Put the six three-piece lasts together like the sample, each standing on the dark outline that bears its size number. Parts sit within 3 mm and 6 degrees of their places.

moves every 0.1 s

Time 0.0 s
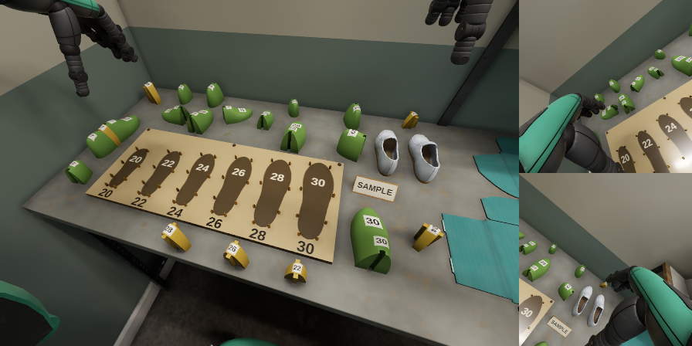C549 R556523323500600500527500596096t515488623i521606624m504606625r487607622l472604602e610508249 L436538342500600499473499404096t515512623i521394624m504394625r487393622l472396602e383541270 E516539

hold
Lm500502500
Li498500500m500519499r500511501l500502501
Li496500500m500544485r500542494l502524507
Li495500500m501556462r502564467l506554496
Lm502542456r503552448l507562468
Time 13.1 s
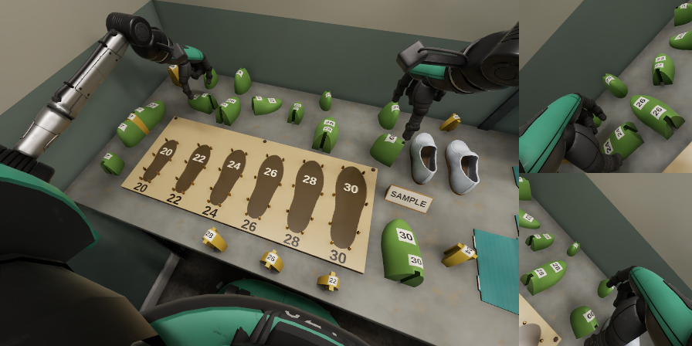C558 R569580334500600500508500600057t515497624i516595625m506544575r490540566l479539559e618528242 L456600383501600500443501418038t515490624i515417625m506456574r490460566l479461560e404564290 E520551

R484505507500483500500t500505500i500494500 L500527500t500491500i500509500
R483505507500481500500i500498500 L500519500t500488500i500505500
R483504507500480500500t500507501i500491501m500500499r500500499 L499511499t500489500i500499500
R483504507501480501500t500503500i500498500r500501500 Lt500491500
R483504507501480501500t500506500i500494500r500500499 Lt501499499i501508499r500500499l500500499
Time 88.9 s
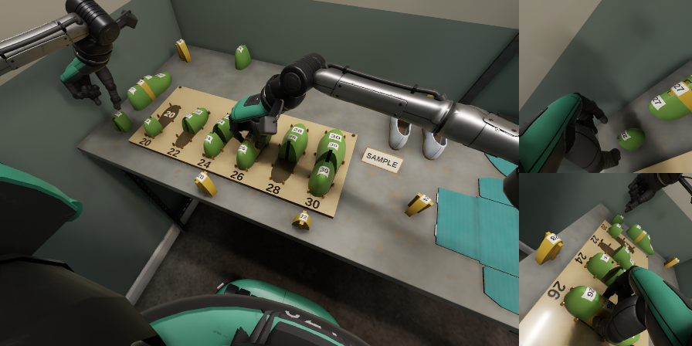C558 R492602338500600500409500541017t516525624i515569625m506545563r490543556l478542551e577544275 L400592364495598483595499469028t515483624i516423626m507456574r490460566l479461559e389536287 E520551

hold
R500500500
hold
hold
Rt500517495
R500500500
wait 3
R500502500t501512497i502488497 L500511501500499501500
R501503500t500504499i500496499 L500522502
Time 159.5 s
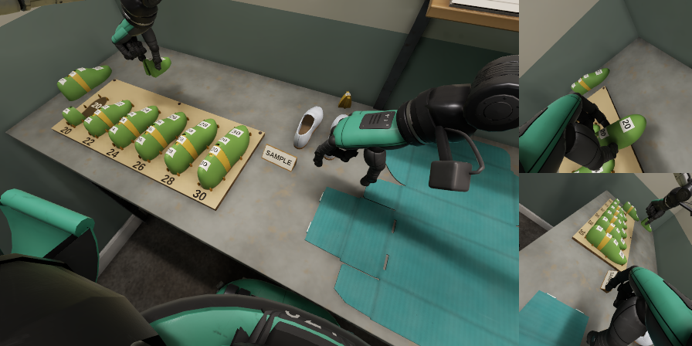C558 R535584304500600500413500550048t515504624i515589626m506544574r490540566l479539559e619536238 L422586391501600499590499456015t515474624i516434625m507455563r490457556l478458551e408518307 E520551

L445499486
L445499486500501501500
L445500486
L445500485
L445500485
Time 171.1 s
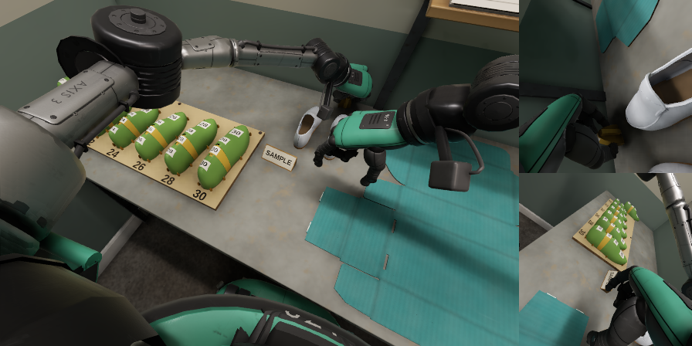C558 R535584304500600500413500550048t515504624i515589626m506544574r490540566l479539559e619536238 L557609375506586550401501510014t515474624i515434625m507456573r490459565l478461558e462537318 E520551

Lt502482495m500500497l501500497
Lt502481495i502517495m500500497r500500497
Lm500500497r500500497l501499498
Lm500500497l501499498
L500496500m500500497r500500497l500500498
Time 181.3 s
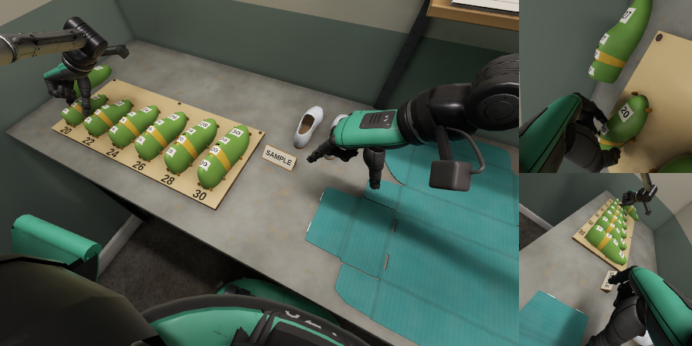C558 R535584304500600500413500550072t515488623i515606624m506544574r490540566l479539559e619536238 L368605374475585454588500452026t515481624i515425626m506457573r490460564l478460558e405530305 E520551

L500475498m500500501r500500502
L499467497
L493460494t500505500i500495500l501501501
L485456487t500511500i500489500
L477456480t500516500i500484500
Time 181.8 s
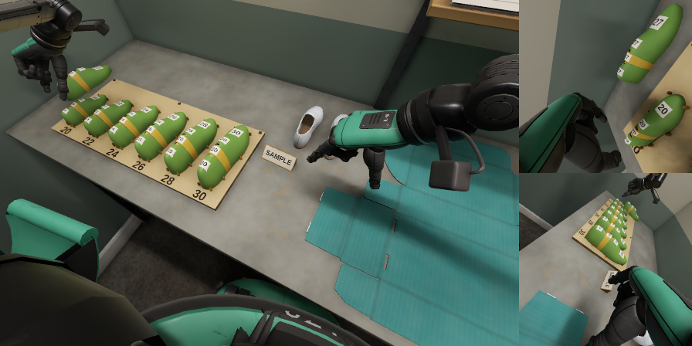C558 R535584304500600500413500550072t515488623i515606624m506544574r490540566l479539559e619536238 L364587370475585454588500452036t515488624i515418626m506457574r490460566l479461560e397524298 E520551

L472458474t500518500i500483500
L470463473499499500500t500517500i500484499
L472468475t500516498i500485498
L476474479
L481479483
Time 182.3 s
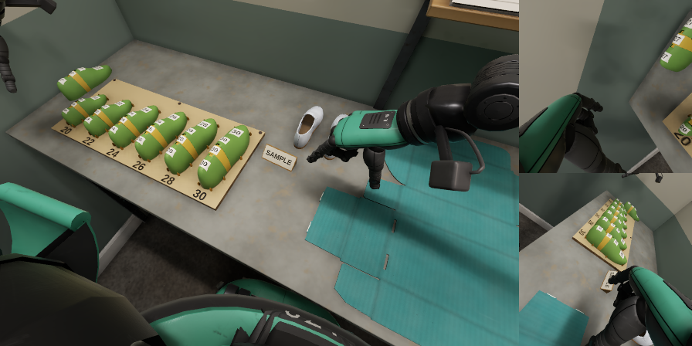C558 R535584304500600500413500550072t515488623i515606624m506544574r490540566l479539559e619536238 L351570359476585454588500452071t515511623i515395624m506457574r490460566l479461560e386523285 E520551

L487486488
L494493494
L498498498
hold
hold
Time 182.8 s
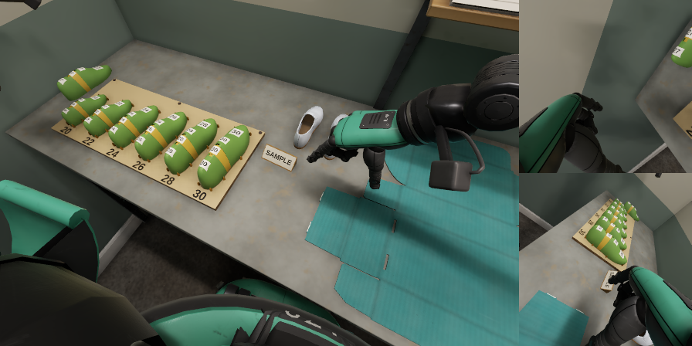C558 R535584304500600500413500550072t515488623i515606624m506544574r490540566l479539559e619536238 L348567356475585454588500453072t515512623i515394624m506457574r490460566l479461560e384523282 E520551

hold
hold
hold
hold
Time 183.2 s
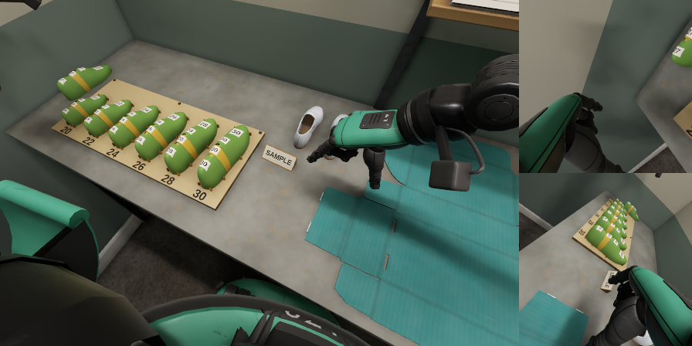C558 R535584304500600500413500550072t515488623i515606624m506544574r490540566l479539559e619536238 L348567357475585454588500453072t515512623i515394624m506457574r490460566l479461560e385523282 E520551

hold
hold
hold
hold
hold
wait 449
done
